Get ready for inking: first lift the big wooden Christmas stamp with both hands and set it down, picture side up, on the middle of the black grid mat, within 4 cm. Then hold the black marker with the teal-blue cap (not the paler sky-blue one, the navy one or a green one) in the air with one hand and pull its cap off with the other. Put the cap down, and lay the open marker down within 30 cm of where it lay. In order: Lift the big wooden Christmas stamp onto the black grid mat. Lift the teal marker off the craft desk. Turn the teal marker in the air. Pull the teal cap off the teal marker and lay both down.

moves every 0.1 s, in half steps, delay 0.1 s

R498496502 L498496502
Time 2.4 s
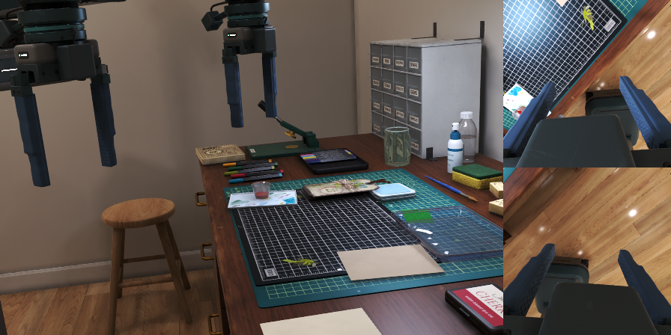C513 R441533405500600501437500422080e421470420 L495533471500600500438500422080e475470486

R500500502 L498500502
R500508502e502512498 L500508502e502512498
R500520502e502524498 L500520500e502524498
R498532502e500536498 L500532500e502536498
R498544500e500542498 L498544500e500542498
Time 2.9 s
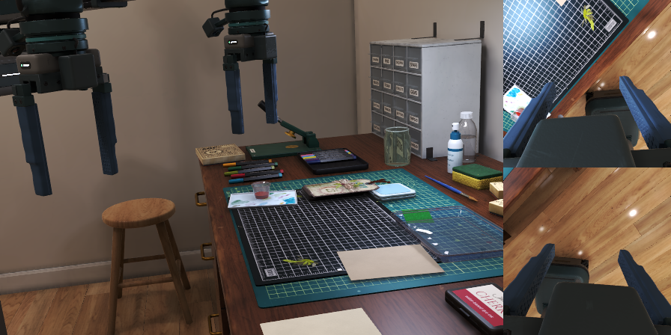C513 R441538405500600501437500422080e421475420 L495538471500600500438500422080e475475486

R498554500e500544498 L498554502e500544500
R500554502e502544498 L498554502e500544500
R500554502e502544500 L500554502e500544500
R500552502e502544500 L500552502e502544500
R498554502e500544498 L498554502e500544500
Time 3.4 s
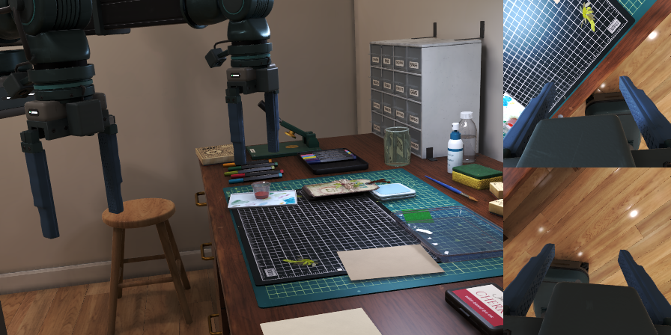C513 R442551405500600501437500422080e421488420 L495551471500600500438500422080e475488486

R498552502e500544498 L498552502e500544498
R498554500e500544498 L498554500e500544498
R500552500e502544498 L500552500e502544498
R500554502e502544500 L500554502e502544498
R498552502e500544500 L500552502e500544500
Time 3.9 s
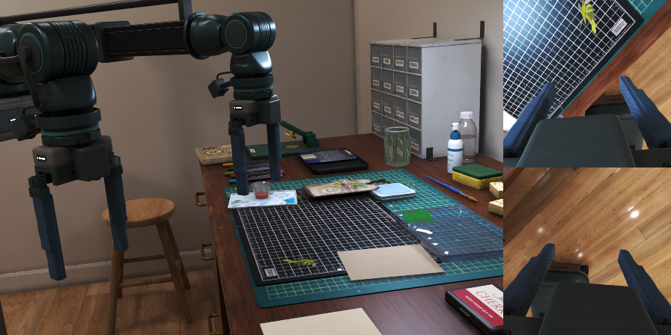C513 R442563405500600501437500422080e421500420 L495563471500600500438500422080e475500486

R498552502e500544500 L498552502e500544500
R498550500e500544498 L498550500e500544498
R500544502e502544498 L498544500e500544498
R500532502e502538500 L500532502e500538500
R500516502e502520500 L500516502e500520500
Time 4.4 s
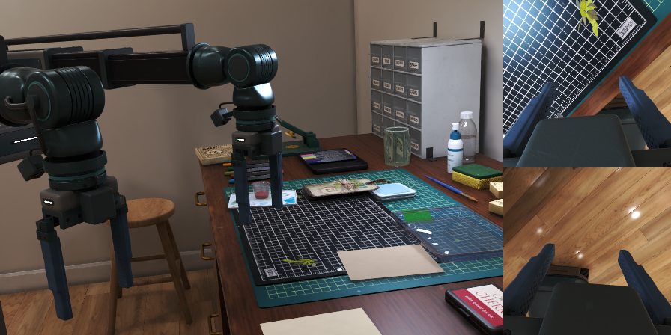C513 R441575405500600501437500422080e421512420 L495575471500600500438500422080e475512486

hold
hold
hold
hold
R502496517500498498500 L494496517498498500500
R508496539500496498500 L489496539498496502500
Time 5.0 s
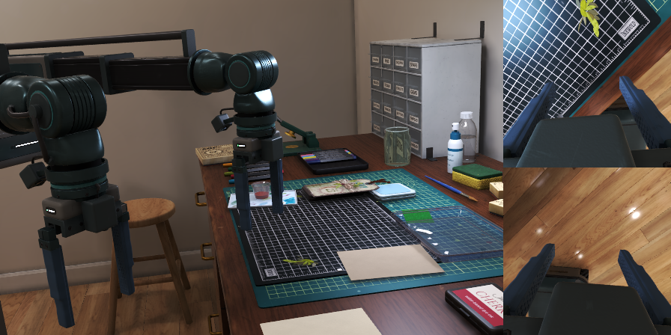C513 R442576406500600501437501422080e421513421 L495576472500600500438500422080e474513488

R513494562501492496500 L484494560497492503500
R517496580501490494496 L481496576495490503496
R520496595501490494500 L478496589495490503500
R522496601501488494494 L474496595495490505494
R523494606502488492500 L476494597493488505500
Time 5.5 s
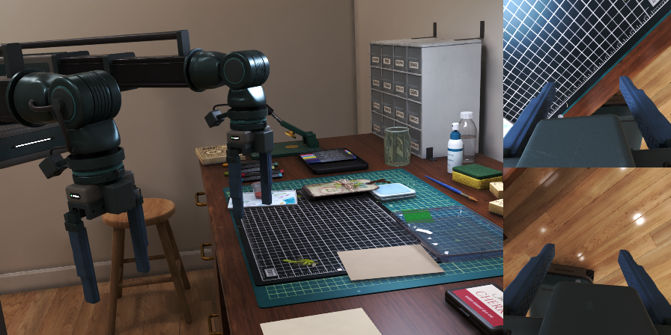C513 R446576426504600502444504418074e422513441 L490576491497600496444495417080e470513509

R521494605504488493500 L478494598493488503500
R521494605504488493500 L478494598495488503500
R521494605504488493497 L478494596495488503497
R521494607503488495500 L478494596495488503500
R521494607503488495500 L481494594495488503500
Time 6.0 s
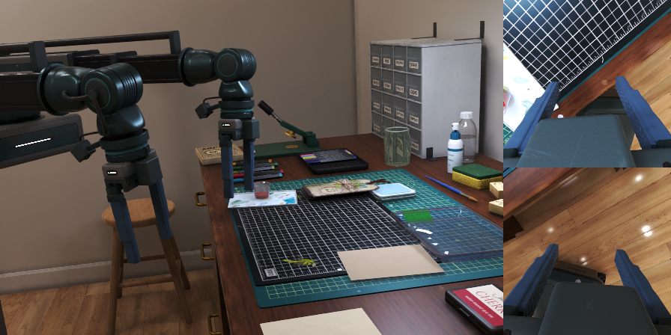C513 R452575454510599505454509412071e423513464 L484575517495599489454488412071e464513536

R521494607504488493500 L481494592493488505500
R519494607504488493496 L481494592493488503496
R517494606504488493500 L481494594495490503500
R517494604503488495500 L481494592495490503500
R517494606503486495500 L484494591493488503500
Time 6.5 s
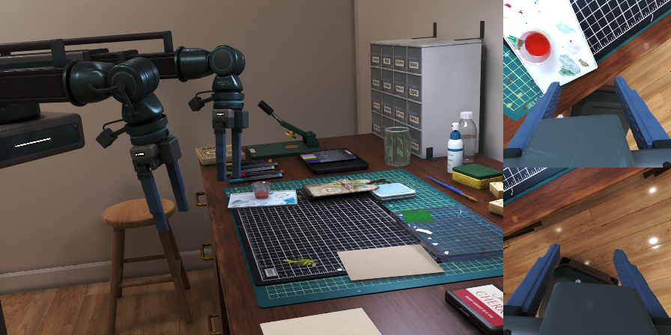C513 R458574484515598509465514407067e424513487 L479574542493598483464481408067e459513561

R517494606506486493497 L484494591493488503497
R517494606506488493500 L486494591496488501500
R517494606505488495500 L486494589496488501500
R515494608505488495500 L486494591493490503500
R513494607505488495496 L486494591493490503496
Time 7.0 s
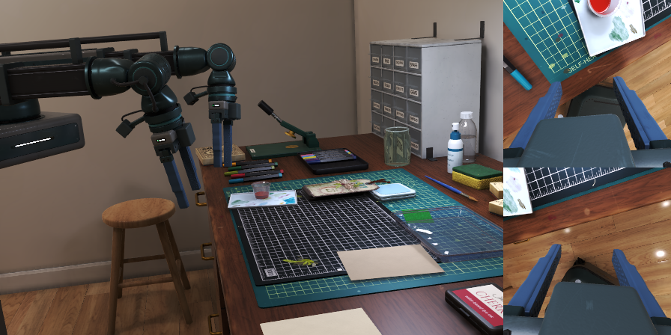C513 R463574513518597515477519404064e426513508 L475573567494597476475475406064e454513585

R513494607504488493500 L486494589494488501500
R515492606504488493500 L486494589496488501500
R513492607505488495500 L488492590496490501500
R513492607505488495497 L490492588494490501497
R511492607505488495500 L490492588494488501500
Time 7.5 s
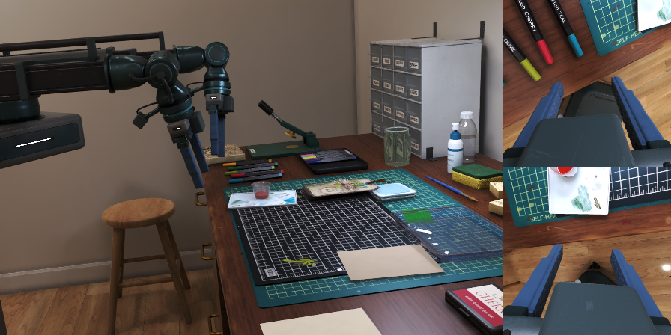C513 R467573542521596520489523403057e428513530 L472572591495595469485468406057e450513608

R509492605505486495500 L490492588494488501500
R511492605505486495500 L490492588496490501500
R511492607507488495500 L490494588496490501500
R508492609507488495500 L492492588494488501500
R507492606505488495500 L492492588494488501500
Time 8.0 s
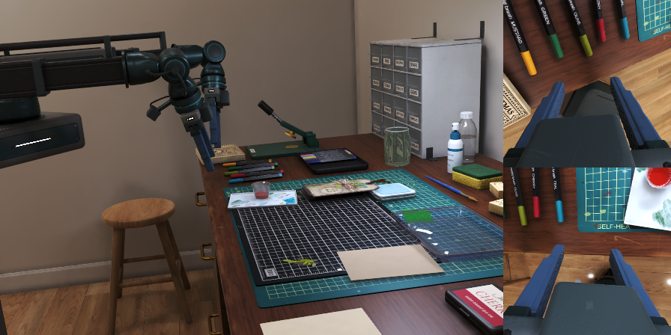C513 R470571572522594527501528404057e431513551 L470571616498593462496462407057e448513631

R507492606505488495500 L494492591494490501500
R507490606507488495500 L494492589494490501500
R506490608507486495500 L494492589494488499500
R506490608505486495500 L494490589494488499500
R506492608505488495500 L496490589494490501500
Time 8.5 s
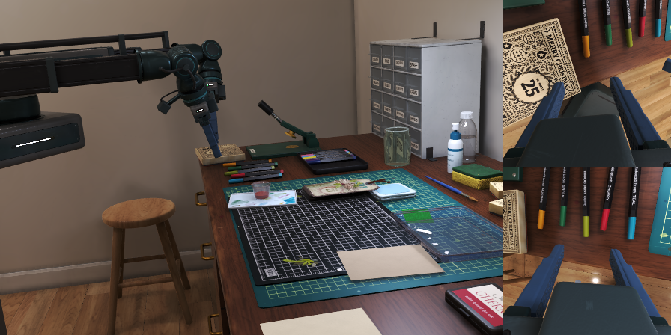C513 R472570601522591534514532406057e435513573 L468569640503590457505456410057e446513655

R505490606507488497500 L496490589494490501500
R504490599507488497500 L497490585494490499500
R502490591505488497500 L496490579496490499500
R500490580505490497500 L497492567496492499500
R501492566505492497500 L498492553498494500500
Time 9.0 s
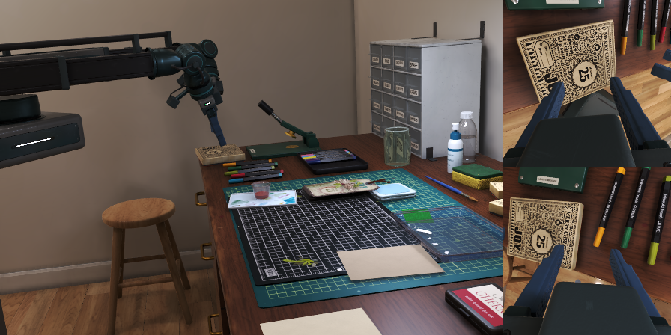C513 R473569629520589541525536410057e438513592 L468568664508587452514451414057e445513678

R500492547 L499492541498494500500
R499494533502496498500 L500494529
R498494516 L499494514500498500500
hold
hold
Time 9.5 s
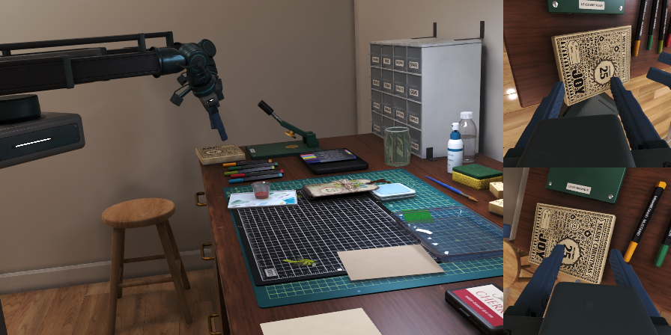C513 R473568639520588543529537412057e439513598 L468567672510586450516449415057e445513684

hold
R500496498
hold
hold
R498496498
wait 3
R495496505 L494494490
R489496512 L491494484
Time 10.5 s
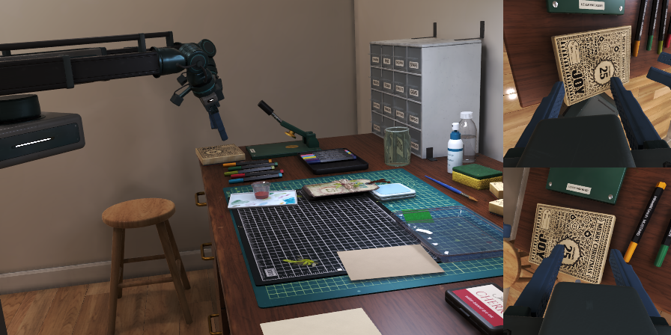C513 R473568638520588543529537412057e439513599 L468567672510586450516450415057e445513684

L493496486
R495496503
hold
hold
hold
hold
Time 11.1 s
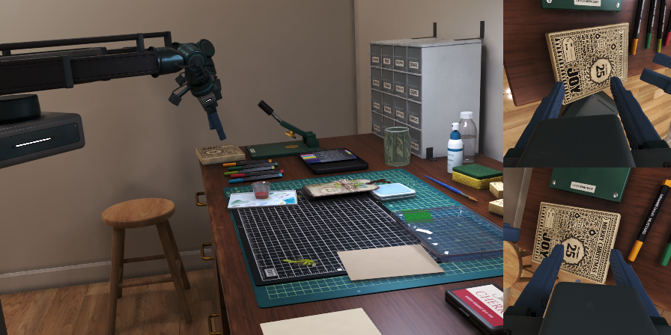C513 R472568640520588543529537412057e438513600 L467567669510586451516450415057e444513682

R500502500 L498500500
R500514500e504518501 L498512500e502518502
R498530498e502532502 L498530500e502532502
R498544498e503542503 L498544498e502542498
R498550500e505546507 L498550498e503546497
R498550500e505544507 L500548500e503544497
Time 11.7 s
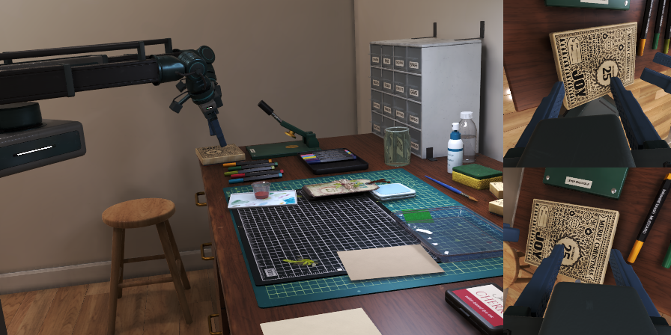C513 R472576640520588543529537412057e438521600 L467575669509587451517450415057e444521681

R498544500e502544502 L500542500e502544502
R500532498e501538496 L498530500e501538506
hold
hold
hold
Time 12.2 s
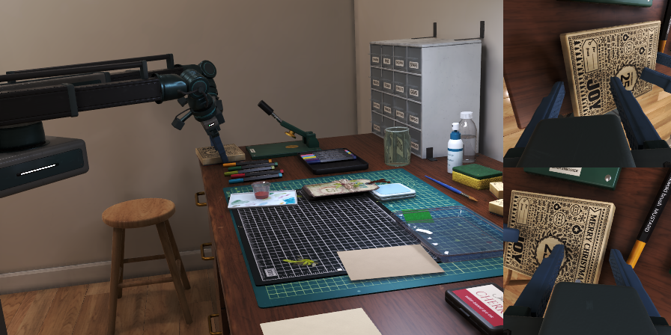C513 R472584640520588543529537412057e438529600 L467583670510586450516450415057e444529682

R498496500
hold
L500496498
R499496506 L501496494
R498496510 L500496490
R497496514 L501496486
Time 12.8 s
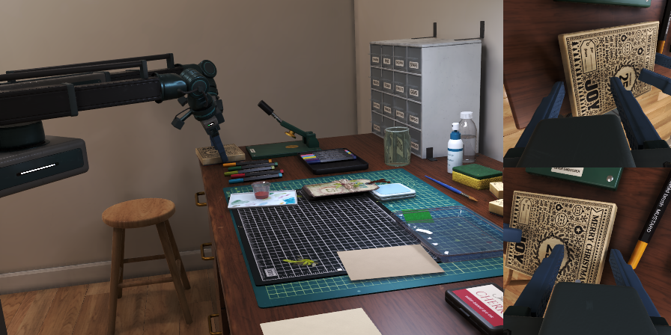C513 R472584641520588543529537412057e438529601 L467583669510586451516450415057e444529681

R496496516 L502496482
R496496518 L502496480
R495496523502498500497 L503494476498500500497
hold
L503490476492502498500
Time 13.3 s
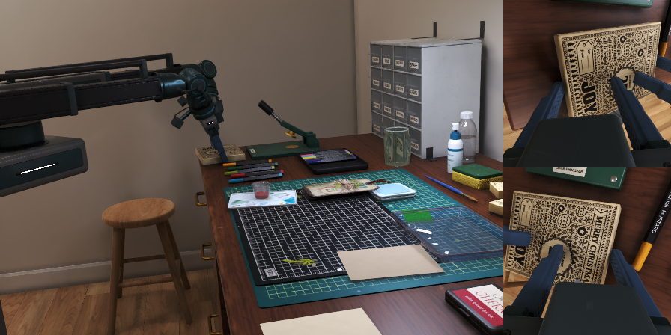C513 R472585642521589540529534410059e437529603 L467584668509588454518453413058e444529678

L503488476
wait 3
R493490523 L503486476
R493480523e503490507 L503476476e503490497
R493464523e503472507 L503460476e503472497
R493446523508498502507e501460504 L501442476492502498508e502460498
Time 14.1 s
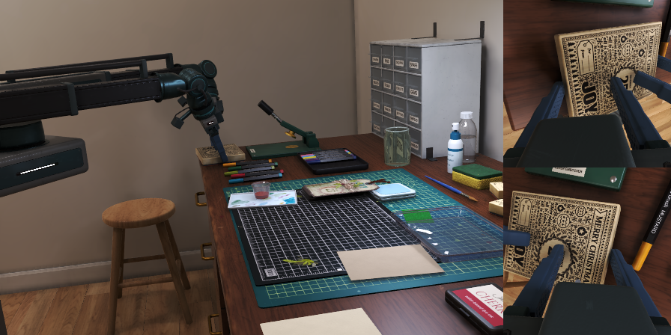C513 R472583642521589540529534410059e437526603 L468583668509588454518453414058e444526678

R491436523e500454502 L501432476e502454502
R491434523e500454502 L501430478e502454502
R491440523e501456504 L501436478492502498500e502456500
R493452523e504460511 L503448478e503460495
R493470523e504478511 L503466478e503478495
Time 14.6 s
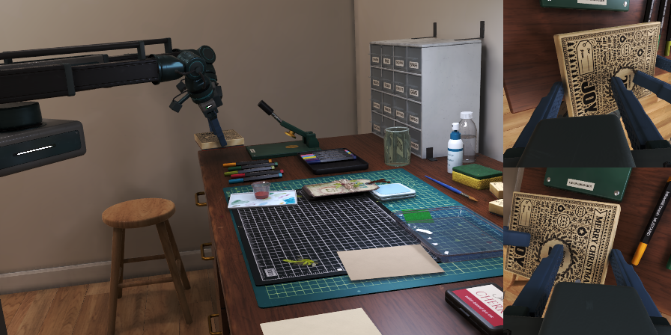C513 R472571642522589540528534410059e437514603 L467570667509588453518452414059e444514679

hold
R491492523
hold
L501486478
R491490521 L501486476
R493490511 L506486466
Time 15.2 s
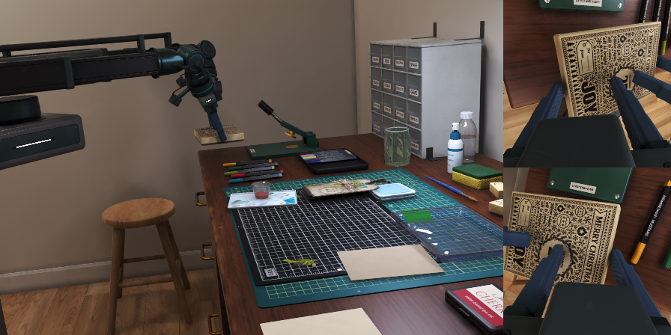C513 R472569642521589540528533410059e437513603 L467569667509588454518453414059e444513678

R498490500 L510486455
R504490484 L514486440
R507490471 L517486426
R511490453510498502500 L523486409492504498500
R516490440508500502500 L527486398
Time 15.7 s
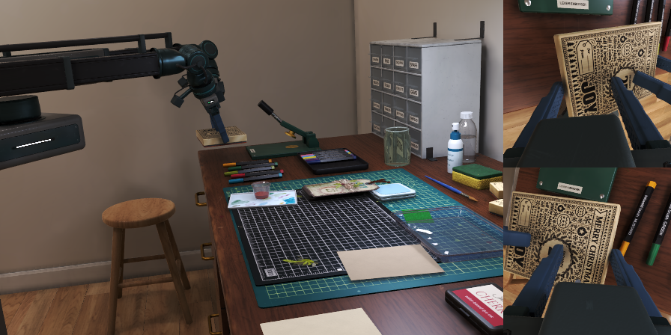C513 R475569633521589540528534410059e440513593 L471569658509588454517453413059e447513668

R520490431508500502500 L532486386492504498500
R521490425508500502500 L533484380490504498500
R522490421 L532484376490504498500
R522490423508500502500 L532484376491504496500
R522490423 L532486378493504496500
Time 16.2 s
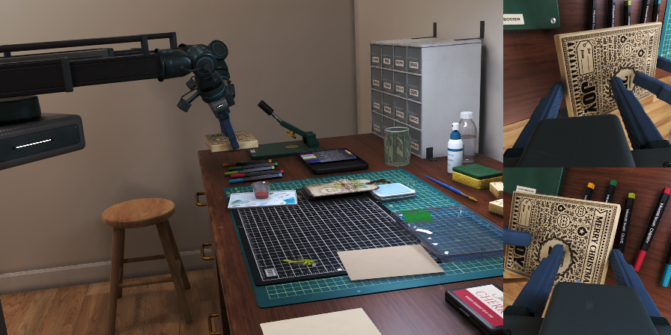C513 R483569607522589540526534410059e446513571 L479569633508588454516453413059e453513646

R522490423508500502500 L532486378490504498500
R524490421 L534484376490504498500
R524490423508500502500 L534484376490504498500
R524490423 L532484376490504498500
R522490423 L532484376490504498500
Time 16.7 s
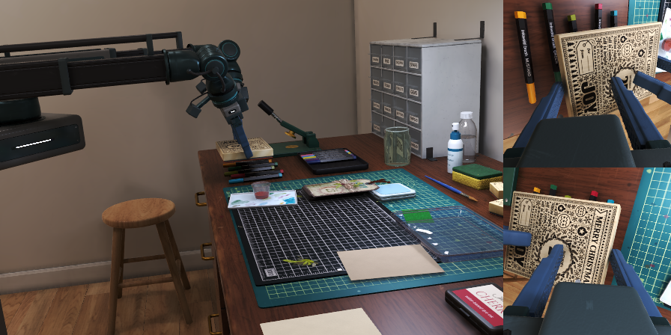C513 R491569580523589539523534409059e452513548 L488569606507588454513453413060e461513624

R524490423508500502500 L532484376490504498500
R524490423 L532486378490504498500
R524490423 L530486378490504498500
R524490423508500502500 L532486376490504498500
R524490423 L532486378
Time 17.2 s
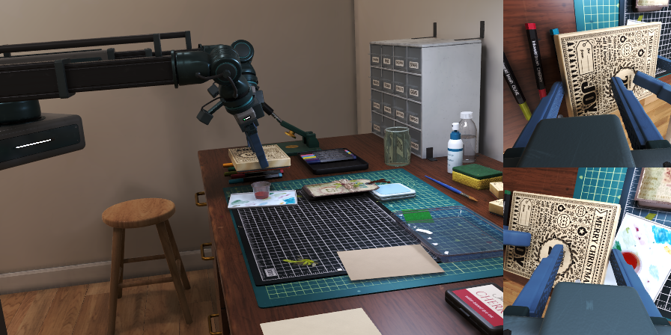C513 R500569553524589539522534409059e460513525 L497569579506588453511453412059e469513602

R523490425 L532484378490504498500
R523488425508498500500 L530484378
R523488425508500500500 L530486378492504498500
R523490425 L530486376
R525490424506500501500 L532484376490504500500
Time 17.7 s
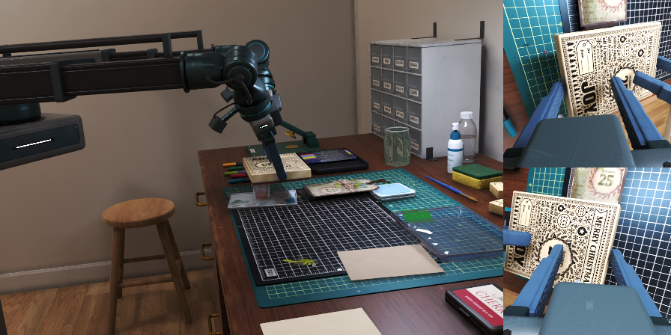C513 R508569526525589538519534408059e467513502 L505569552505588454509453412059e478513579

R525490424 L532484376490504500500
R525488426 L530484378490504498500
R524488432508498500500 L529486381
R520488437508500500500 L525486389490504498500
R517490451 L523486401
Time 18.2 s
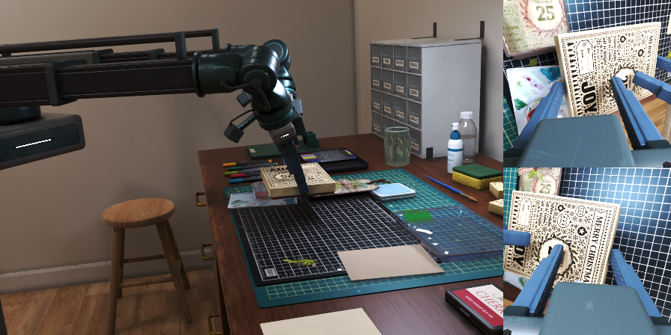C513 R516570500526589538517534408059e475513479 L514569526504588453507453412059e488513558

R515488462 L518484414492502500500
R511488480 L512484431492502500500
R506488493508498502500 L508486445
R500490508 L503486458
hold
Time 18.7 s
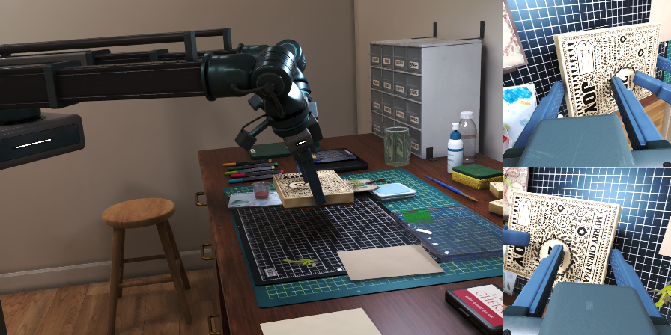C513 R520570486526589537516534407059e478513469 L518569512503588453506453412059e492513547

R496488526
hold
hold
R496498528e505510507 L499494479e501510496
R496514528e505526507 L499510479e501526496
R496530528e506538510 L499528479e502538492
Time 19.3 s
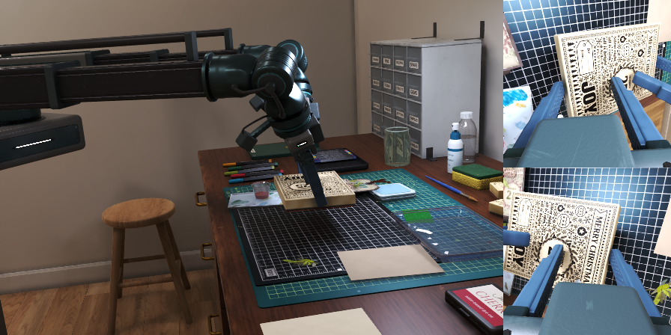C513 R520571486526589537516534407058e479516469 L519570512503588453506453412059e492516547

R496540528e506544510 L497536477e500544490
R496540528e508544512 L497538477e500544490
R496534528e505544507 L499532479e501544494
R498522528e503536505 L499520479e500536498
R498504528e503518505 Le501518496
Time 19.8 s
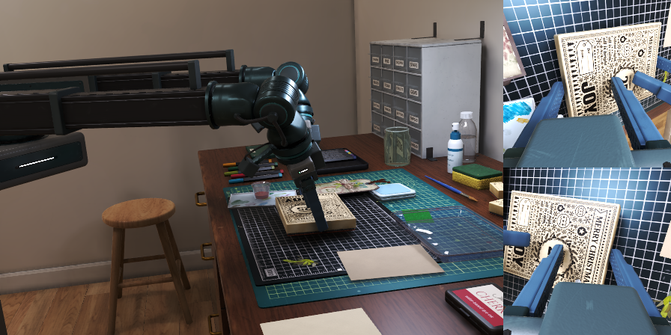C513 R520583486526589537515534407059e479527469 L519583512503588453506453412059e492527547

R496492528e505504507 L497488477
hold
hold
R498492520506496501500 L497490485
R499494512 L497492493496502499500
R499496504502498500500 L496494499498500500500
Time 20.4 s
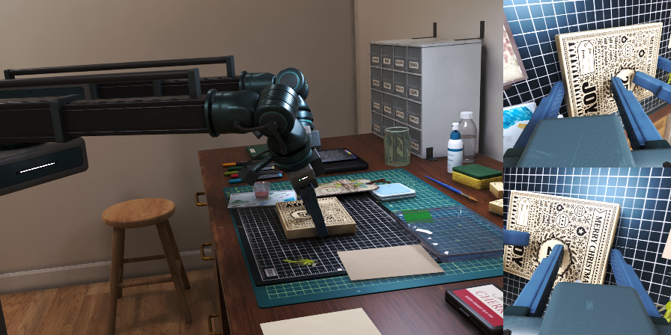C513 R520584486526589537516533407057e479528469 L519583512503588453505453412058e492528548

R500496498 L497496505500500500500
R500496498500500500510 L497496505
hold
hold
hold
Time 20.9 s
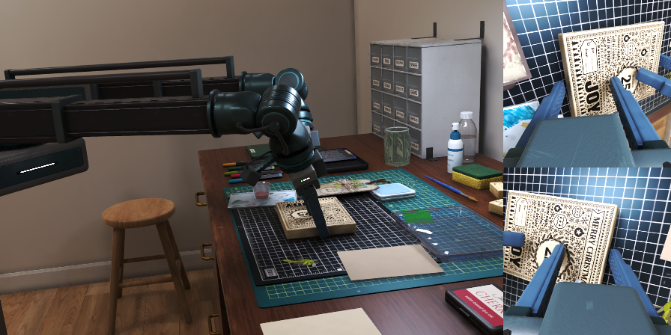C513 R520584485526589537516534407059e479528469 L518583513503588453505453412056e492528548

R496494499500500500490
hold
hold
hold
hold
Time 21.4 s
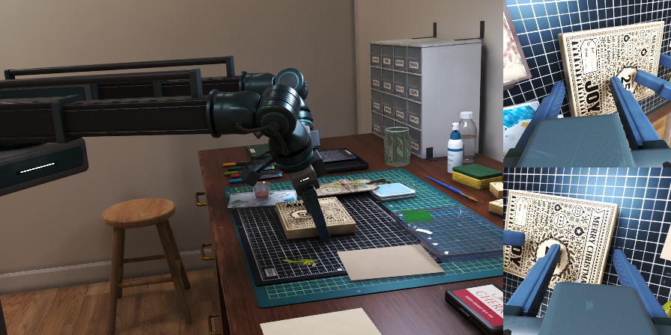C513 R520584485526589537516534407056e479528469 L518583513503588453505453412056e492528548

L498494500
R498484500e502490498 L498486500e502490498
R498468500e502472498 L498470502e502472498
R498452500e500460498 L498452502e502460500
R498446500e500456498 L498446500e502456502
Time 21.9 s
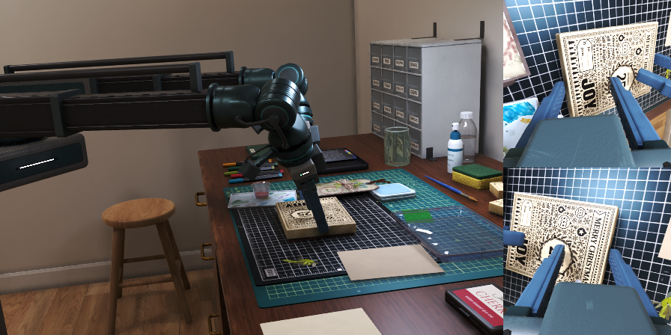C513 R520579485526589537516534407056e479523468 L518578513503588453505452412056e492523549

R498448500e500456498 L498450500e502456498
R498460500e502464500 L498462500e503464497
R498478500e502482500 L498478500e502482498
hold
L498498500
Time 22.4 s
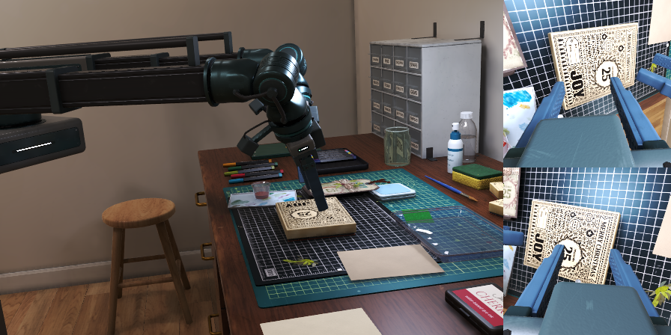C513 R520572485526589537516534407056e479515468 L518571513503588453505453412056e492515548

R498496502
hold
L498496502500500500497
R491494510499496496500 L495500513503500503500
R482494525495490493496 L493502531507498506500
R469494544494486488500 L490504553508498508500
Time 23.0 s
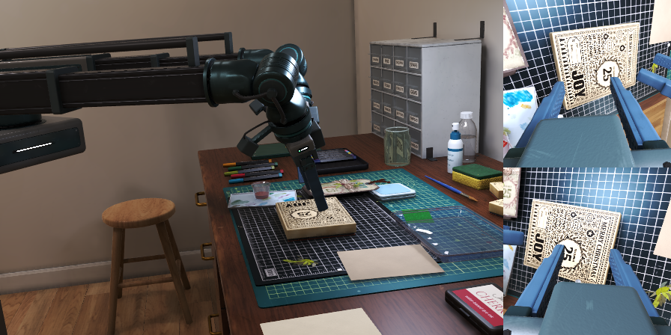C513 R519572487527589537519533407056e477515471 L518572515502589454506454411056e493515550

R462492559493482486493 L486506571512498511486
R455490570492478482500 L483508582515498516500
R451488579492476482497 L482508590517498516494
R452486585494476480500 L481506594517498516500
R454484586496478481497 L479504592517498516494
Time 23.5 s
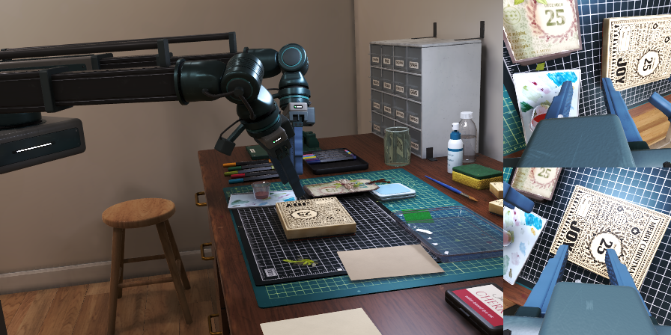C513 R508571505533587536540522411046e461516489 L514574536491593465513466407035e495516563

R454482586496478481500 L478500587517500516500
R455482588498478481497 L479498585517500516495
R455480588500480482500 L479498583515500516500
R455480588500480482500 L479496581515500516500
R453478588502480482500 L480494578513502515500
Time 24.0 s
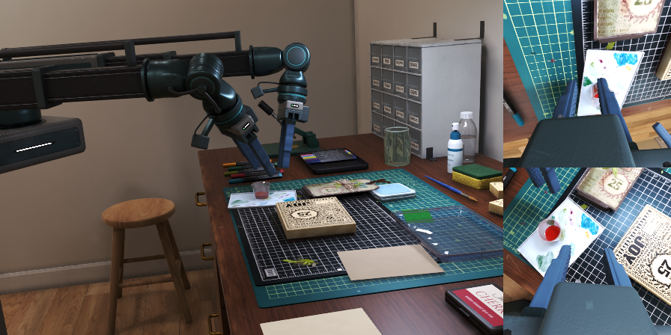C513 R496567529540581542560511421040e444516507 L509575560477595479518482403024e499516576

R456478586502482482500 L481492576513502515500
R457478582504484484500 L480490571513502513500
R458478577503486486500 L482490563511502513500
R465480566503488488500 L486490554510502510500
R469484555502488490500 L488490544508502508500
